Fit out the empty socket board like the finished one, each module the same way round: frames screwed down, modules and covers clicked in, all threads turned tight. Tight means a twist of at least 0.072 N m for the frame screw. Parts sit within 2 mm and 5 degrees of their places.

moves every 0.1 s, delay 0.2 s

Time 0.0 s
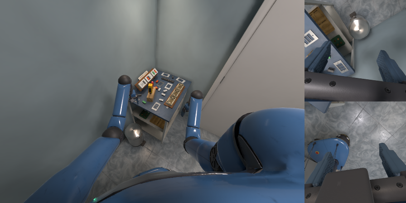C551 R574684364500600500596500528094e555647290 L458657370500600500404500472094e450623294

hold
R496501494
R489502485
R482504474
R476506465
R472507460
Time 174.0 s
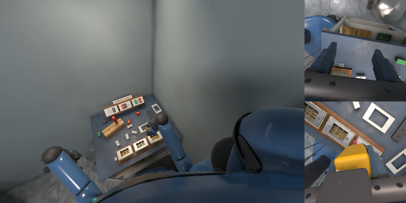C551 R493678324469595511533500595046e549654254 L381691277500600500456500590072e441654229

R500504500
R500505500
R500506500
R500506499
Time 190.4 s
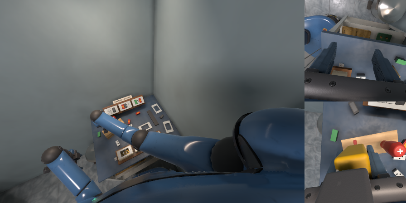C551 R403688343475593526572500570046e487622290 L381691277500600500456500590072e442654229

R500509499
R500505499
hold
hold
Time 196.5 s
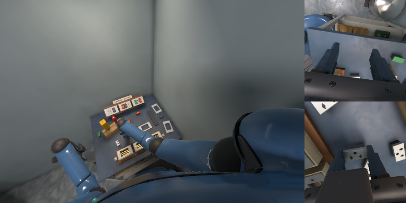C551 R447721332499600500480499598046e510641285 L380699293500600499460501592062e433652238

R520491499499534499500 L497521547501503501500
R523492498499534499500 L497521547501503500500
R525492498500534500500 L496522546500503500500
R528493498500534500500 L496521546500503500500
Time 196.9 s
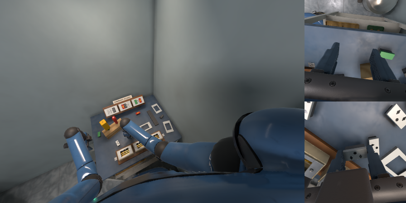C551 R455717331500600500531500595046e517645281 L378709314500600500464500593062e425648252

R529493497500533500500 L496519543501503500500
R530494498500534500500 L497515534501503501500
R529495498500534500500 L498510523
R527495497500534499500 L499505511
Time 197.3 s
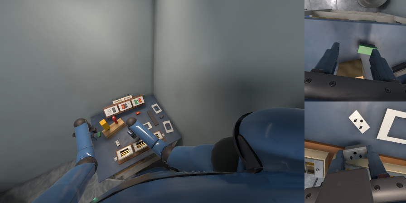C551 R467713330500600500574500567046e528650275 L377718333500600499469501595062e418639269

R525495497500534499500 L499501503501500500500
R529495497500534500500
R534495498500534500500
R534496498500533500500
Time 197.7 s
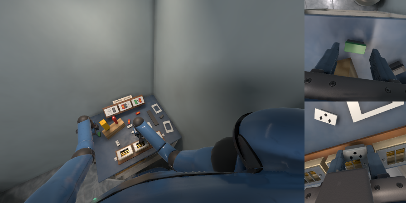C551 R477711329500600500596500527046e533651272 L376720337500600499469500595062e416636272

R531496498500533500500
R528497498500534500500
R525498498500534499500
R521500498500534499500
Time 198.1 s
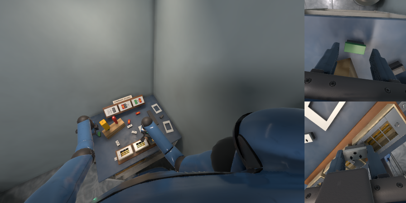C551 R493709328500600500595500470046e542653264 L376720337500600500469500595062e416637272

R517501498500533500500
R514502499500532500500
R510502500500529500500
R505501500500517500500
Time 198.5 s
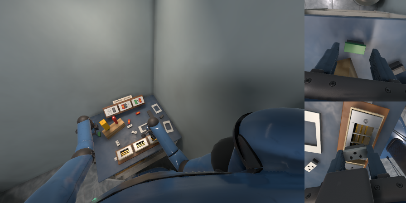C551 R502709328500600500568500427046e545654260 L376720337500600500469500595062e416637272

R502500500
hold
R500500499500500500500
hold
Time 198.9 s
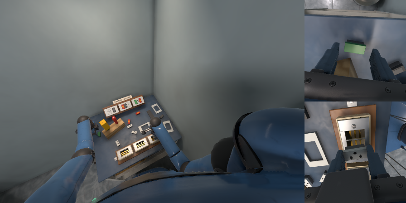C551 R504710328500600500551500414046e546654259 L376720337500600500469500595062e416637272

R500500500500501500500
R502502500500504500500
R503504500500507500500 L501500500
R502503500500505500500
R501501500500502500500
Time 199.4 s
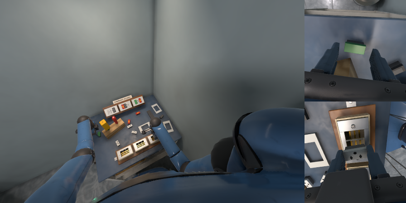C551 R505711328500600500547500412046e546654259 L376720337500600500469500595062e416637272

hold
hold
R500502500
R501505499
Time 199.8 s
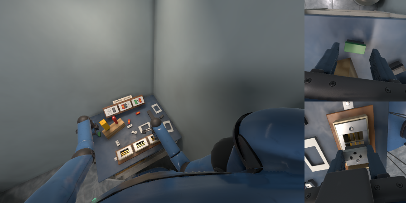C551 R505711328500600500544500410046e546654259 L377720337500600500469500595062e416637272

R501506500
R500506500
R499506500
R500505500
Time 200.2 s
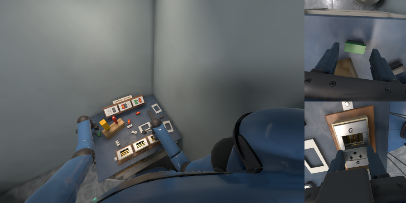C551 R506714328500600500544500410046e546654259 L377720337500600500469500595062e416637272

R500503499
R500502499
hold
hold
R500507499
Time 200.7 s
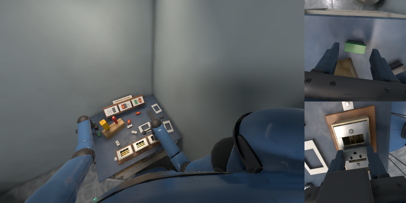C551 R505715328500600500544500410046e546654259 L376720337500600500469500595062e416637273

R500512499
R500515499
R500516499
R500516499
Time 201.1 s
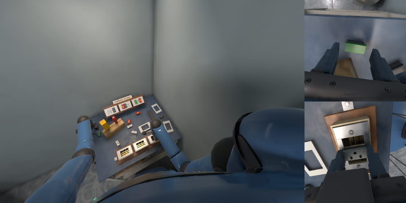C551 R505717328500600500544500410046e546654260 L376720338500600500469500595062e416637273

R500513499
R500509499
R500505499
R500501499
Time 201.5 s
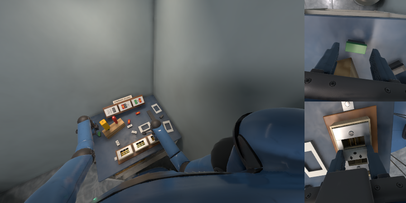C551 R505718329500600501544501410046e546654260 L376720338500600500469500595062e416637273

R500497499
R500496499
hold
hold
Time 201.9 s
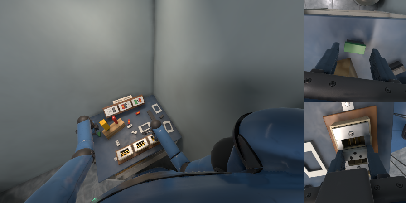C551 R506718327500600500544500410046e546654258 L377720337500600500469500595062e416637272

L500506499
L500513499
L500515500
L500514499
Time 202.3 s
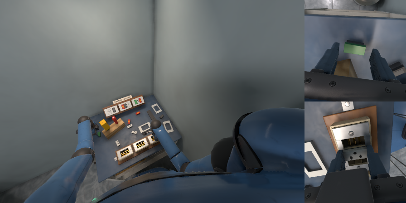C551 R506718327500600500544500410046e546654258 L376723337500600500469500595062e415636273

L500507499
L501502499
hold
R500496499499500500512 L500499499500500500475
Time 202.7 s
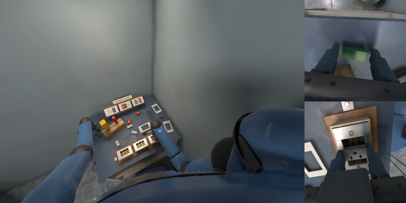C551 R506718327500600500544500410046e546654258 L377727337500600500469500595062e414634275

hold
hold
hold
hold
hold
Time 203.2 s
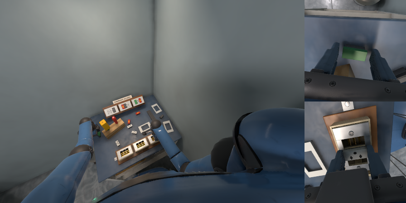C551 R505717328500600500544500410058e546654259 L377727337500600500469500595054e414633276

hold
hold
hold
R500500499
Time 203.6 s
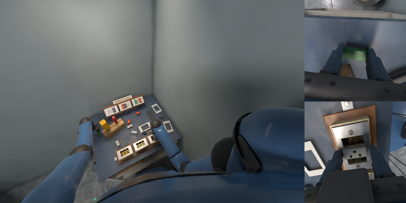C551 R505717328500600500544500410058e546654259 L377727337500600500469500595046e414634276

hold
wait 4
R501501500
hold
R500500500
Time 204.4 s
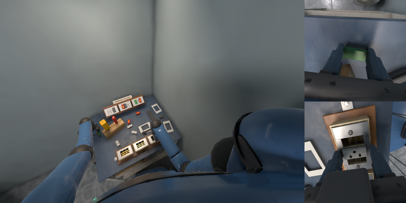C551 R506717328500600499544499410058e546654259 L377727337500600500469500595046e414634276

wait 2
R501496503500498500504 L498490506501498501500
R502492505500494500500 L496479512502496502500
R503492508500486500500 L494469519504493504500
R504495512500478500500 L494461525505490505500
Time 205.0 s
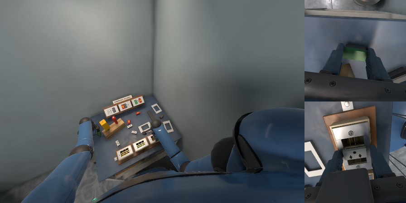C551 R506717328500600499545499411058e546654259 L376725338499600500468499595046e414634276

R506497518500473500500 L499456528505490504500
R508498524500470500500 L506456530506491504500
R510500531500469500500 L517461532507493503500
R512502536500469500500 L526466532507495502500
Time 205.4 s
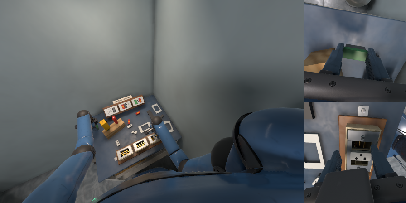C551 R507714334500600500570500428062e544653263 L374709349493600507457491590046e417634276

R513503538500470500500 L532469531507496501500
R513504539501471500500 L536472530508497500500
R512505536501470500500 L539473527508498499500
R511504532500469500500 L541474524507498499500
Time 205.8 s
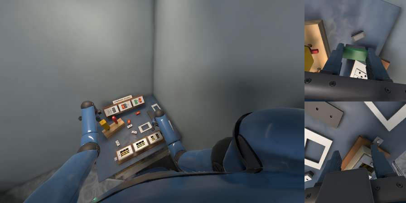C551 R513715351500600499596500473062e540651278 L387691364488598518449478583046e424634279

R510504531500469500500 L544477520506499498500
R510504531501469500500 L548483515505500497500
R510504530501469500500 L551493508502500497500
R510504530501469500500 L553502501500501497500
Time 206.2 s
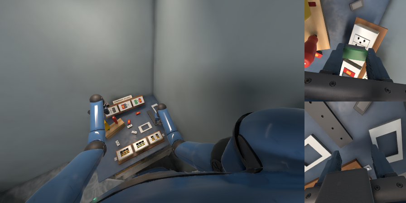C551 R518717364500600499599500514062e539648288 L403682373489596527446472580046e430635281

R509503529501471500500 L553509495498502496500
R508503527500473500500 L552513490496502496500
R507502521500479500500 L551515487496503497500
R505501514501485500500 L550516484496503497500
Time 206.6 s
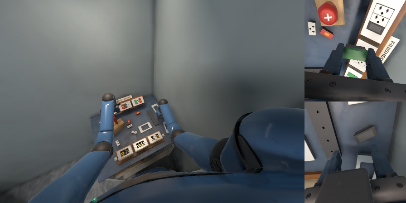C551 R522720379500600500580500561062e538640305 L429682374495596527446475580046e440637279

R502501506501492500500 L549515481495502498500
L549514479495502498500
R500499500 L548514476495503498500
R500499500 L547514475495503498500
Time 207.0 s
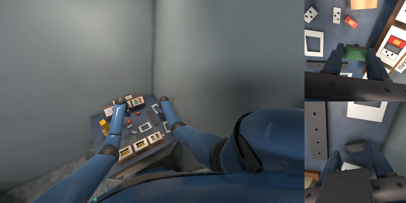C551 R524721384500600500566500575062e538637309 L451689367498598520449482584046e448640275

L545515473495503499500
L543515471495502499500
L542514468495502499500
L540513467495503500500
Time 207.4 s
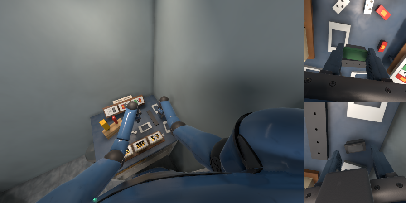C551 R524720384500600500567500575062e538637309 L469695357501599514452488587046e453642271

L538514464495503500500
L536514463495502500500
L532515462495502501500
L527516464496502501500
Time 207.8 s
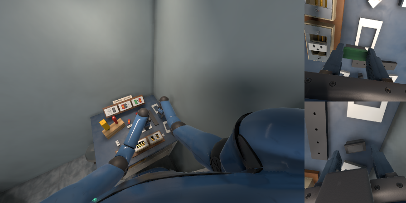C551 R524720384500600500567500575062e538637309 L489702340501600505455496589046e459645262

L517517473
L507515483499500500500
L502509491
L501504497
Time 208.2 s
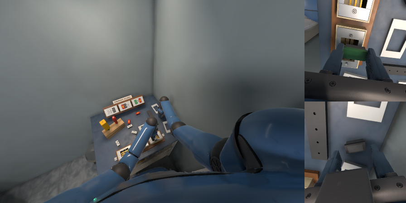C551 R524720384500600500567500575062e538637309 L499710326500600501457499590046e460647256

hold
hold
hold
L499501500500499500500
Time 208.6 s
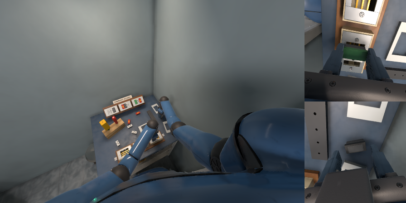C551 R524720384500600500567500575062e538637309 L499712325500600500457500590046e460648255

L499503500
L499505500
L500506500
L500507500
L500506500
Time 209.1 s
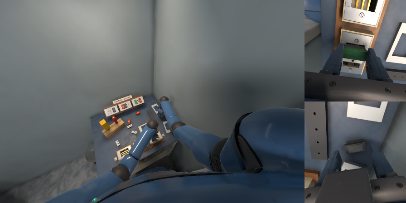C551 R524720384500600500567500575062e538637309 L499713325500600500456500590046e460648255

hold
hold
hold
L500507499
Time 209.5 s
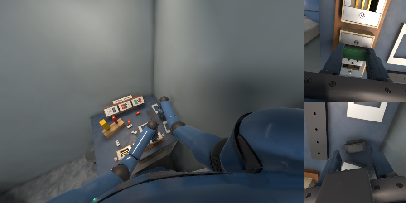C551 R524720384500600500567500575062e538637309 L499715325500600500456500590046e460648256

L500512499
L500514499
L500515499
L500516499
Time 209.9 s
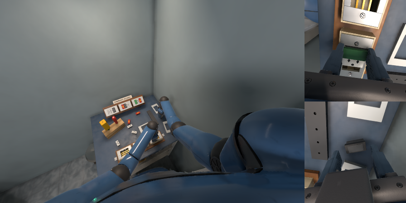C551 R524720384500600500567500575062e538637309 L499717325500600500456499590046e460647257

hold
L499509499
L499504499
L499500499
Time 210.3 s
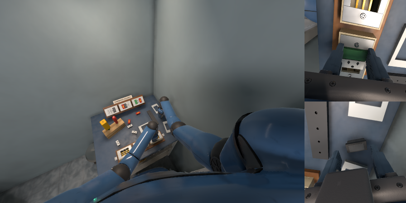C551 R524720385500600501567500575062e538637310 L500718326500600501456499590046e461647257

L500497499
L500496499
hold
hold
